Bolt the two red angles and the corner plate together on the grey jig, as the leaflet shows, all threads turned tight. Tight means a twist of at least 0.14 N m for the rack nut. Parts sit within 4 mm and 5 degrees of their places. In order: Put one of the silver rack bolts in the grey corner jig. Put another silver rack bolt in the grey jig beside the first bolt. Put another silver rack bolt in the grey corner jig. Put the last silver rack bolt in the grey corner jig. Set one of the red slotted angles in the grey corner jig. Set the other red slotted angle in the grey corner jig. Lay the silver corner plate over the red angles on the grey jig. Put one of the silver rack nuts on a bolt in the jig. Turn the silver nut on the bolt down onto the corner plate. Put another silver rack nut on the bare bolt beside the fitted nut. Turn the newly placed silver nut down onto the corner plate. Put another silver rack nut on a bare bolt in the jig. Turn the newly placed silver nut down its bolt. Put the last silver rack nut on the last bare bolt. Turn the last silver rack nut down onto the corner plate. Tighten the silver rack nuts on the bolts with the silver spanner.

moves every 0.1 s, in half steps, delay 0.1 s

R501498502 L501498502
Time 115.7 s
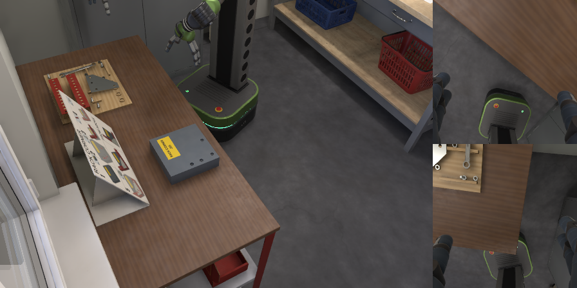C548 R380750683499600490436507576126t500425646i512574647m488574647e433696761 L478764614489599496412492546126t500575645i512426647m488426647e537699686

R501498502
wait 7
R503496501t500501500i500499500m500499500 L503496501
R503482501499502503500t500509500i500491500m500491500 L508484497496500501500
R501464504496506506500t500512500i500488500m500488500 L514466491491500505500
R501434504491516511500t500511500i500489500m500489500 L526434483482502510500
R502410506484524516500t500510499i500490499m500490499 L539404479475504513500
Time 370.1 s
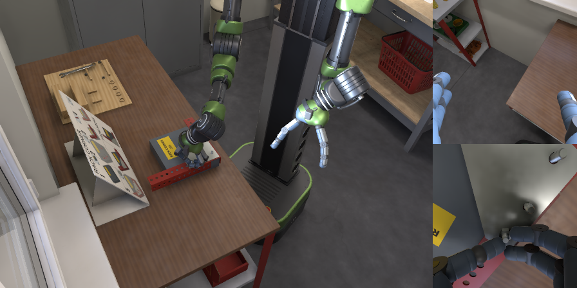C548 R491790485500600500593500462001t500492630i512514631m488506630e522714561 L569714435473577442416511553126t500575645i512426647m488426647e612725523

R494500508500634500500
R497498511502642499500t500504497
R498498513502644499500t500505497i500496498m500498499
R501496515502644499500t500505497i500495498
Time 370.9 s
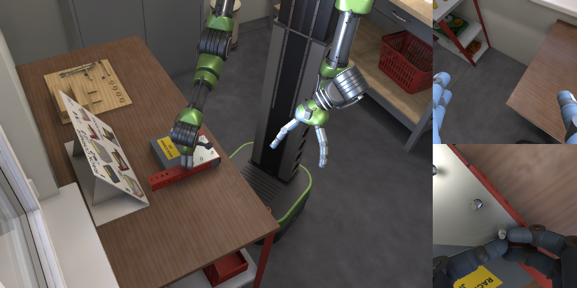C548 R489791486499600499479499402000t500495627i512511630m488503628e511702546 L569714435473577442416511553126t500575645i512426647m488426647e612725523

R514494510501636497500i500495498
R515494508501604497500t500500499i500498499m500500499
Rt500492501i500503500m500507501
R511496501499530498500t500487503i500506501m500511502
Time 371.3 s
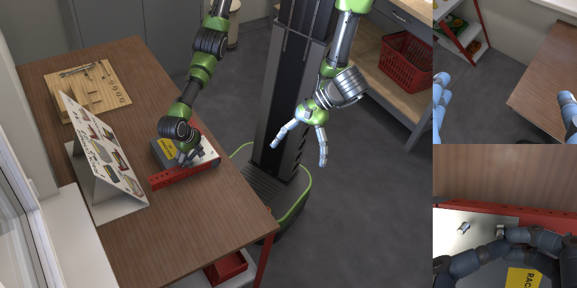C548 R490790488499600500421500439000t500496627i512510630m488503629e508706553 L569714435473577442416511553126t500575645i512426647m488426647e612725523

Rt500487503m500511502
Rt500490502
Rt500497500
hold
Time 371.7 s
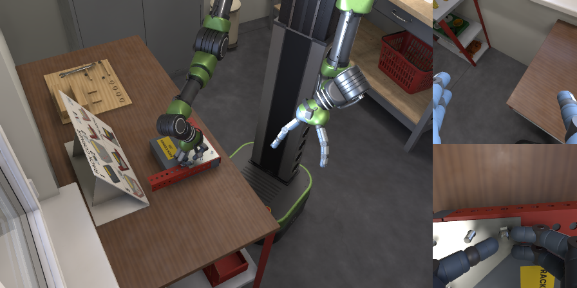C548 R492790488500600501414500450012t500485629i512515631m488513631e508707554 L570714435473577442416511553126t500575645i512426647m488426647e613725523

Rt500501500
R499498503498492501500
R498498501498454501500
R497498499498408501500
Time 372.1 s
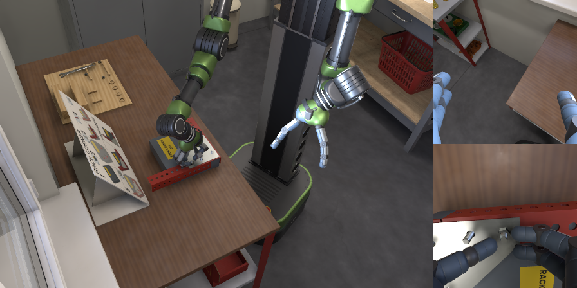C548 R491790488500600500414500449015t500483629i512515631m488516631e508707555 L569714435473577442416511553126t500575645i512426647m488426647e612725523

R497498497500372500500
R499498496502352499500
R499498496502346499500
R501496496502342499500
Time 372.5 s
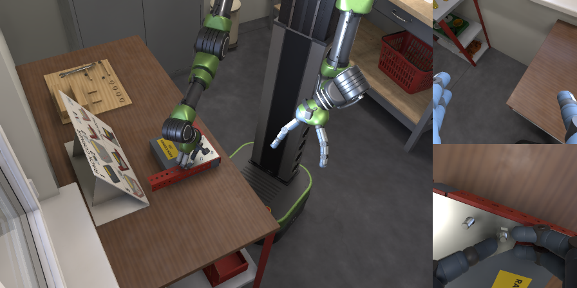C548 R490790487500600499452499413015t500483629i512516631m488516631e509703548 L569714435473577442416511553126t500575645i512426647m488426647e612725523

R503496497500342500500
R503496497501342502500
R506498498501342502500
R506498498501340504500
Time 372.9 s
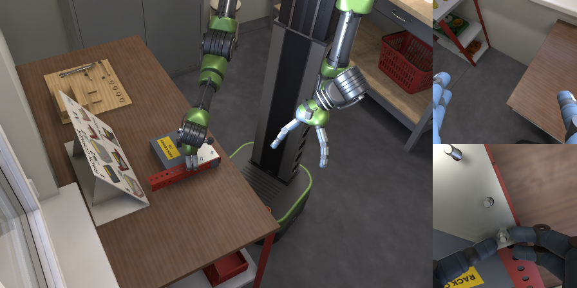C548 R491790485501600499531498405015t500483629i512516631m488516631e515705548 L569714435473577442416511553126t500575645i512426647m488426647e612725523

R506498500501340504500
R505496503501348504500t500504500i500496500m500496500
R504496505501388504500t500505500i500495500m500495500
Rt500505500i500495500m500495500
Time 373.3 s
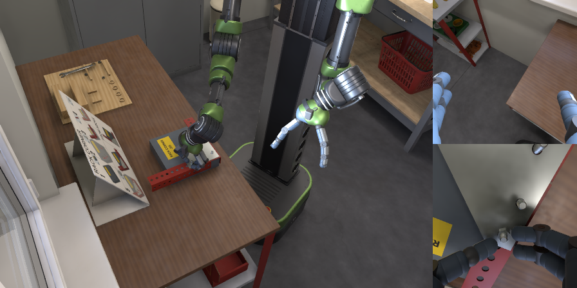C548 R492790484501600499591499458013t500484629i512515631m488515631e522714560 L569714435473577442416511553126t500575645i512426647m488426647e612725523

R499498504501474502500t500505500i500495500m500495500
Rt500505500i500499499m500495500
R499500503500502500500t500505500i500500499m500495500
R499500503498512501500t500500499i500498499m500500499
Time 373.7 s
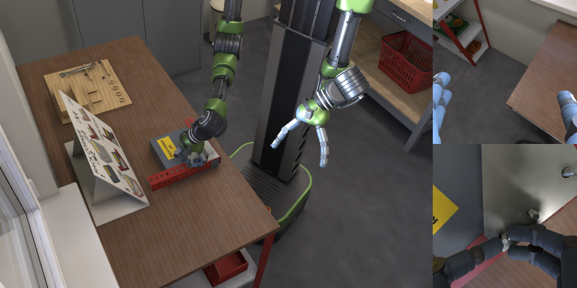C548 R492790485500600500599500485003t500490630i512512632m488509631e523717565 L570714435473577442416511553126t500575645i512426647m488426647e612725523

R499500503497548499500t500502497i500494497m500499498
R497500503499592498500t500505496i500491496m500497497
R493498504500626500500t500507495m500495497
R494498506502646499500t500507496i500491496
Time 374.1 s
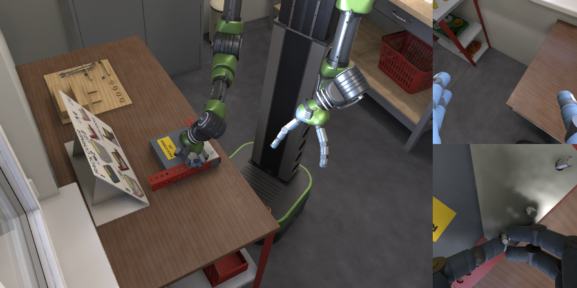C548 R492790485501600499595499467001t500491629i512512631m488506629e522715563 L569714435473577442416511553126t500575645i512426647m488426647e612725523

R493498511503652501500m500498499
R496498512502654499500t500504498i500493496m500501501
R499498515502656499500t500505497
R502498518504656499500t500506496i500493496
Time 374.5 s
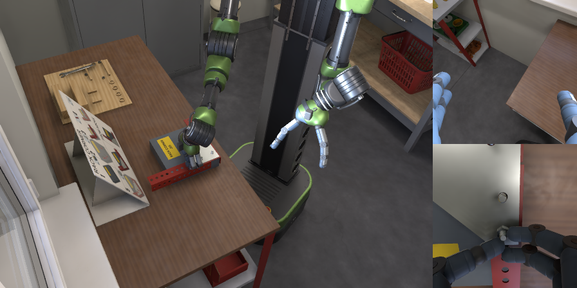C548 R490790485500600499546499411000t500491629i512511631m488503627e517706550 L569714435473577442416511553126t500575645i512426647m488426647e612725523

R506498517504656499500t500507496m500499500
R509496516503656497500i500493497m500499499
R513496515501656497500i500493497m500498499
R515494512501648497500
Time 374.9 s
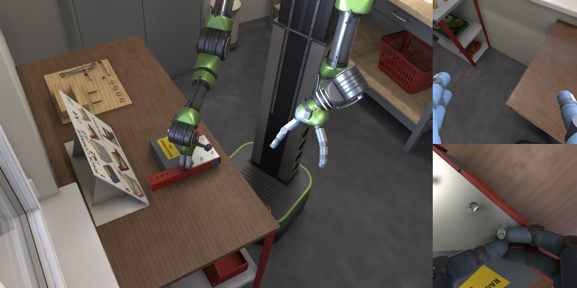C548 R489791486499600499476499403000t500494627i512510630m488504628e510702546 L569714435473577442416511553126t500575645i512426647m488426647e612725523

R515494508501612497500t500500499i500497498m500501500
R514496504499568498500t500492502i500502500m500507502
R511496501499532498500t500487503i500506500m500511502
Rt500487503i500506500m500510502
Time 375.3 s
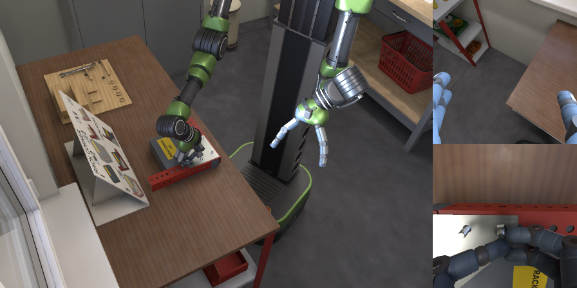C548 R490790488500600501418500442000t500496626i512510630m488505628e508707554 L569714435473577442416511553126t500575645i512426647m488426647e612725523

Rt500490502i500505500
Rt500497501i500502501
hold
Rt500501500
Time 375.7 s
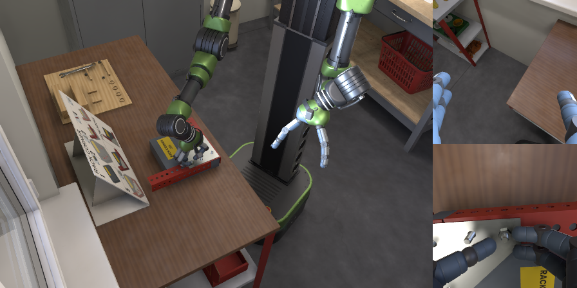C548 R492790487500600501414501450016t500482629i512516630m488515630e508707554 L570714435473577442416511553126t500575645i512426647m488426647e613725523

R499498503498492501500i500499500
R498498501498456501500
R497498499498414501500
R497498497500378500500
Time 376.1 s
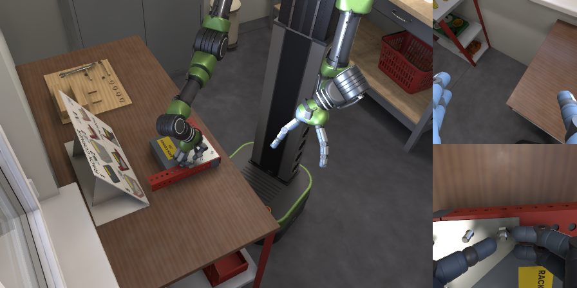C548 R491790488500600500416500446016t500483629i512516631m488516631e508707554 L569714435473577442416511553126t500575645i512426647m488426647e612725523

R499498496500360500500
R499498496502352499500
R501498497502348499500
R503496497501348502500
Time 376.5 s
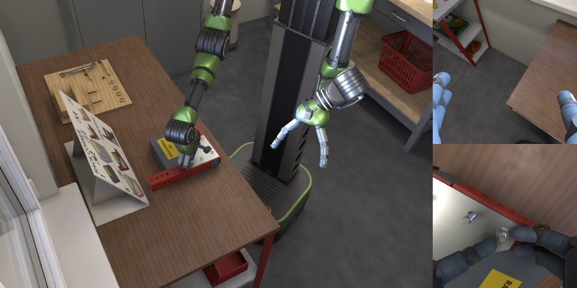C548 R490791486500600499467499406016t500483629i512516631m488516631e510702547 L569714435473577442416511553126t500575645i512426647m488426647e612725523

R504496499501356502500t500504500i500495500m500496500
R503496501501394502500t500505500m500495500
Rt500505500i500495500m500495500
Rt500505500i500494500m500495500
